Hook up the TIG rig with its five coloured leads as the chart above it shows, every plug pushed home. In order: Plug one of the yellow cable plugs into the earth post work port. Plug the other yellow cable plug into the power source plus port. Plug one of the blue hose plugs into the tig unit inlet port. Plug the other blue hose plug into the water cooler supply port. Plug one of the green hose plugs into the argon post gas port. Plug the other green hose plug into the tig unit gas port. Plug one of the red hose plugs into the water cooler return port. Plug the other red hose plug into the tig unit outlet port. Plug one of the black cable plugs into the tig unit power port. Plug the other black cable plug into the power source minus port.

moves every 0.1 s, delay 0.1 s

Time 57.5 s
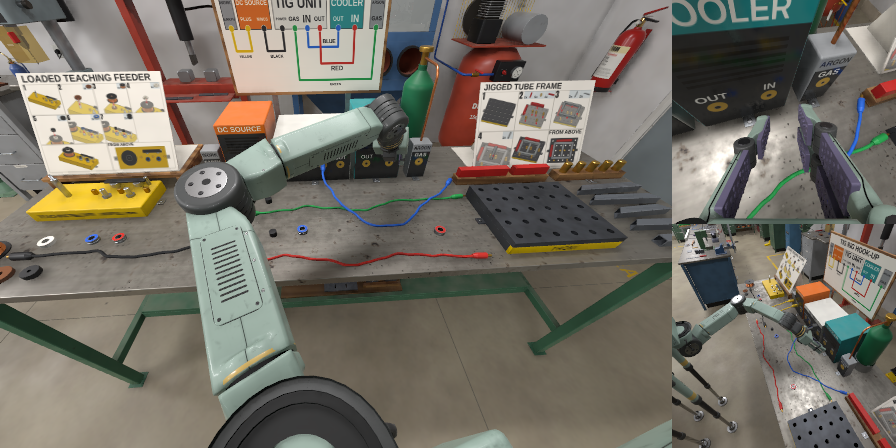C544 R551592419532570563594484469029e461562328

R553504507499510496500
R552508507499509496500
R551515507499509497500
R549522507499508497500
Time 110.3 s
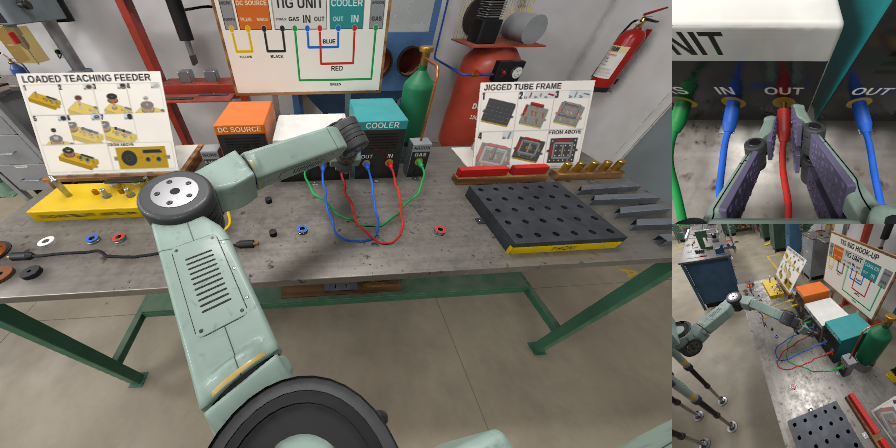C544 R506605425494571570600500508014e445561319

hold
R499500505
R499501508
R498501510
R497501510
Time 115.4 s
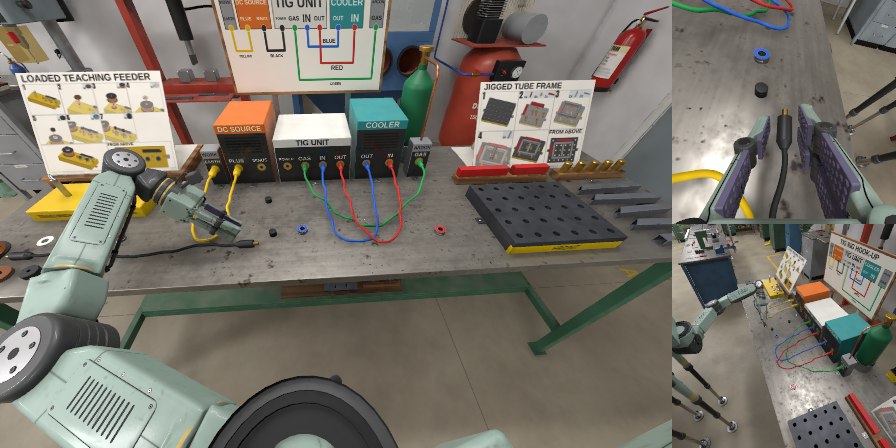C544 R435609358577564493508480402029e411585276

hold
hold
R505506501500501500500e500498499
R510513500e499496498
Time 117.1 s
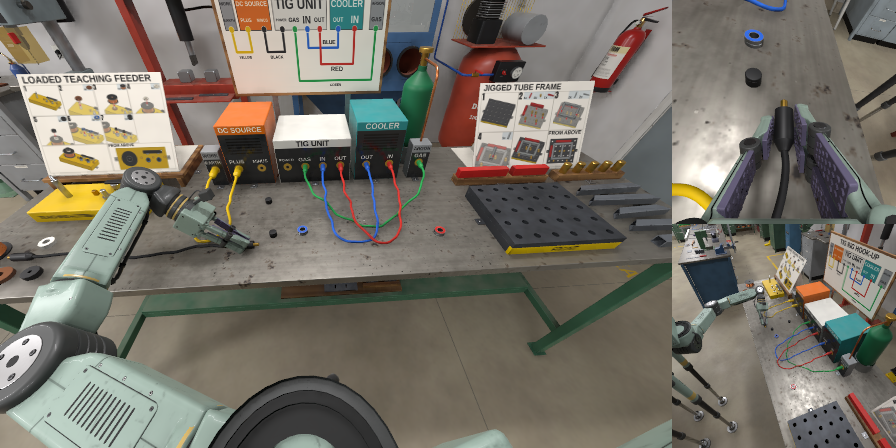C544 R439620356577564492507479402021e411588273

hold
hold
R500488504500499500500
R500475509500497500500
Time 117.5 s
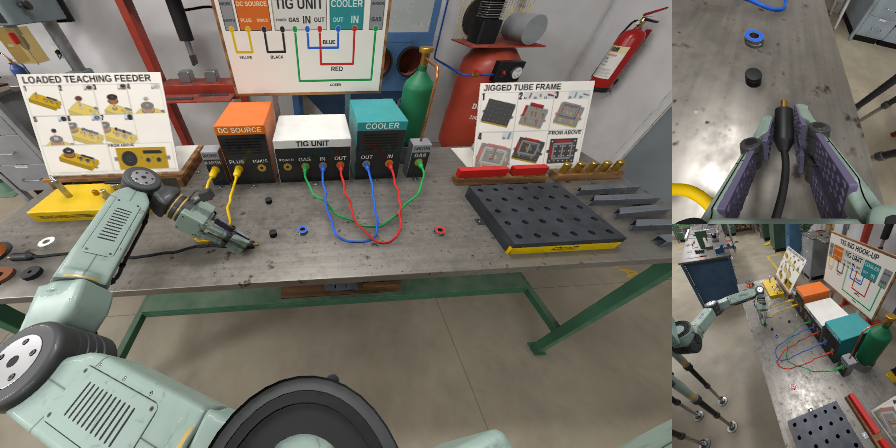C544 R439619356577564492507479402020e411587274

R500467518501491501500
R500467525502485501500
R500474527502482500500
R501481527503480500500
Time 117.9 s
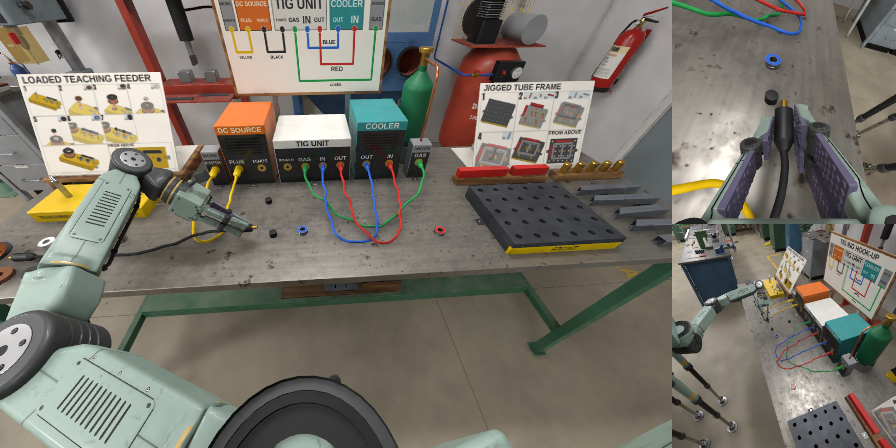C544 R439607365576565504522481404020e411581275

R501484528503479501500
R502485527503480501500
R503486527503480501500
R503486527503479501500
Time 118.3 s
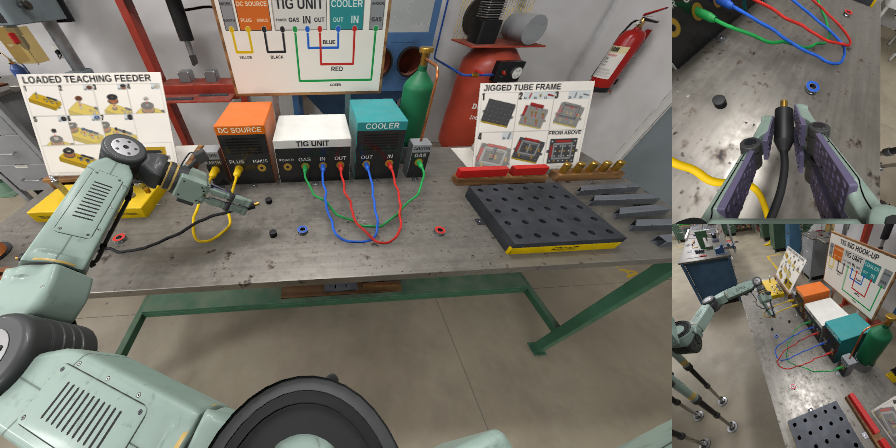C544 R439600376571565528548484414020e410579271

R506488526503479502500e498485489
R508490526503480502500e498483492
R511493525502480502500e499484494
R514493524502480502500e501479497
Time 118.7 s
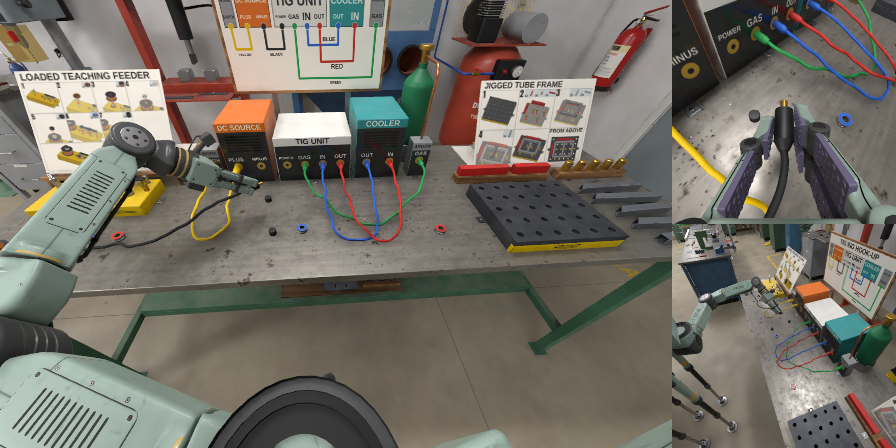C544 R442595387558565549571489431020e409571269

R517498523502480502500
R519499524502480502500
R521501524501479503500
R523504523501479503500
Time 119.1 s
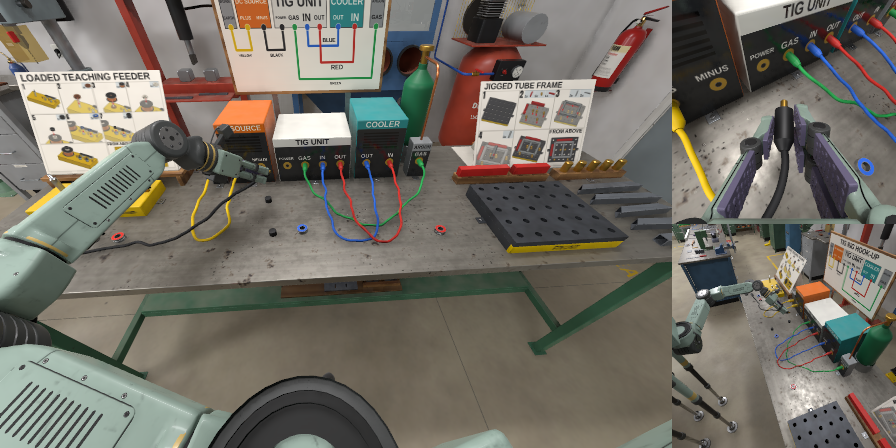C544 R449593398540566564588492454020e412559270

R521507522501480503500e516462517
R519509522501481503500e516474523
R515511521501483502500e515485525
R511513519500484502500e513494525
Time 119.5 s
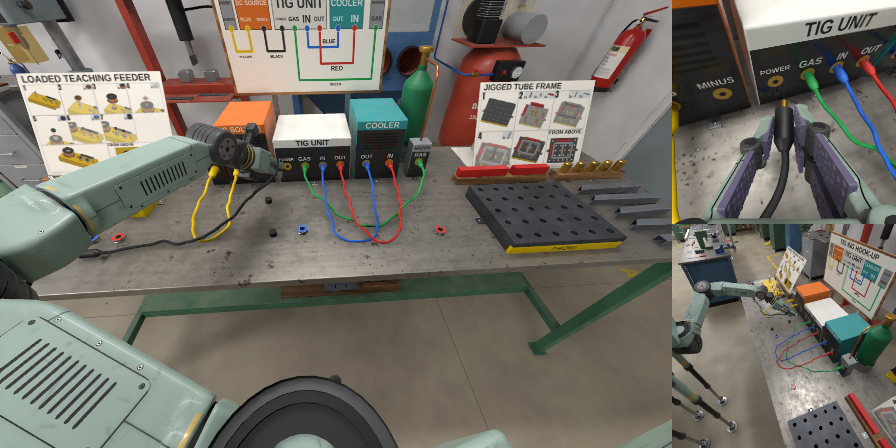C544 R457597407518566573598496480020e418548278

R508516518500485502500e511503526
R506517518500485503500e509513528
R505516516500487503500e507519526
R503513513500490502500
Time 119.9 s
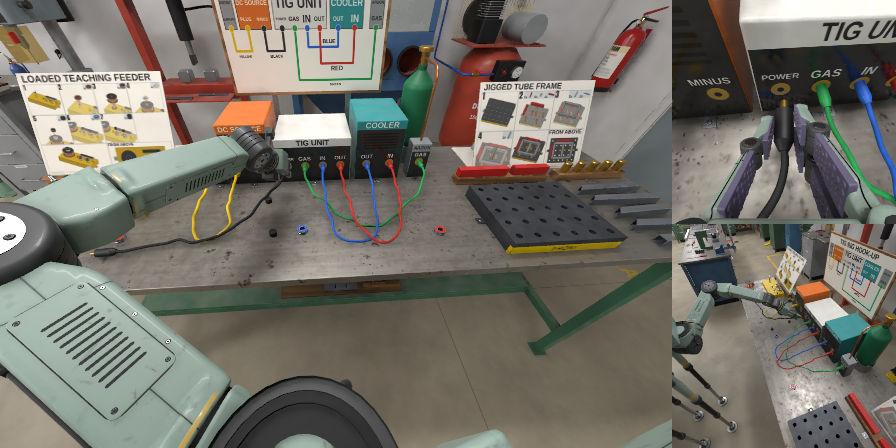C544 R461603415501566575600499500020e422552289

R501508507501494501500
hold
hold
hold
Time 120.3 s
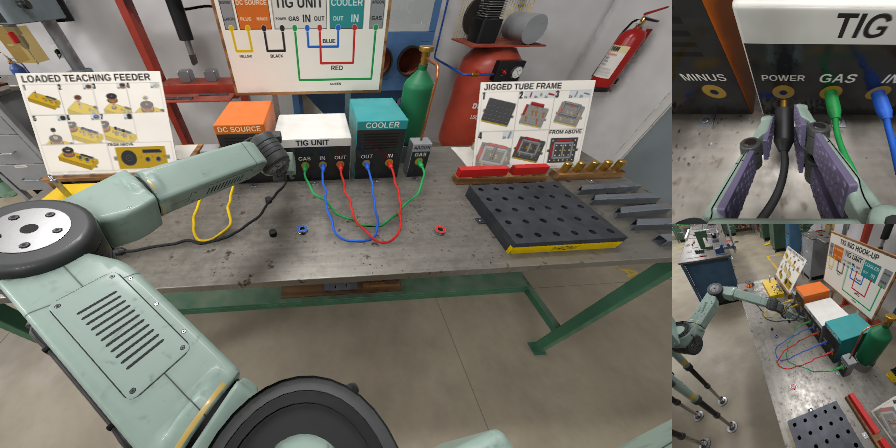C544 R461605417494566575600500508020e423554292

hold
R500499503499499500500
R499499507498499500500
R499500508
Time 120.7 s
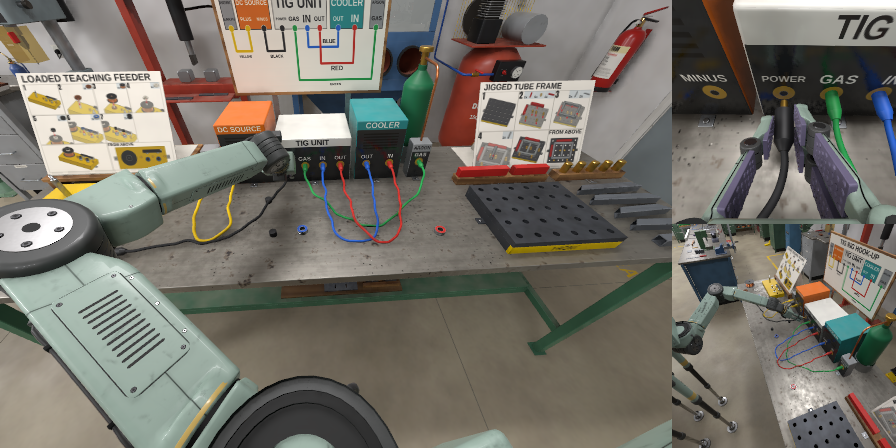C544 R461605419494567574600500508020e424553293

R499500506
R500500505
R500499505
R500500505
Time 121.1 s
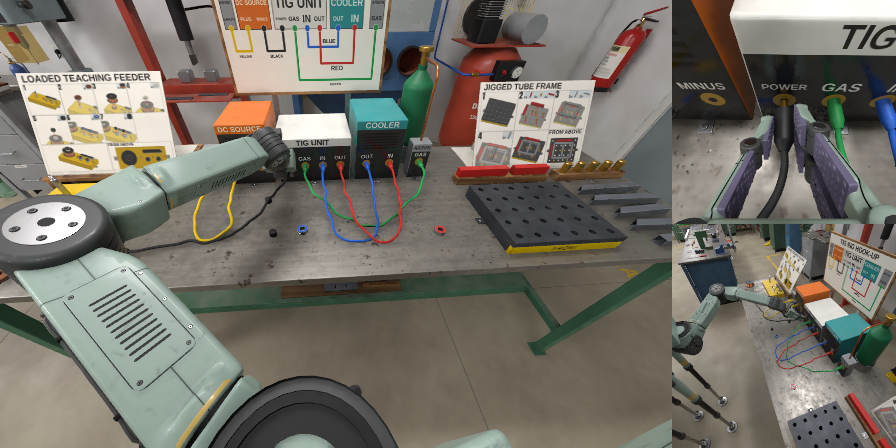C544 R461605421494567574600500508020e425554295

R500500505
hold
hold
hold
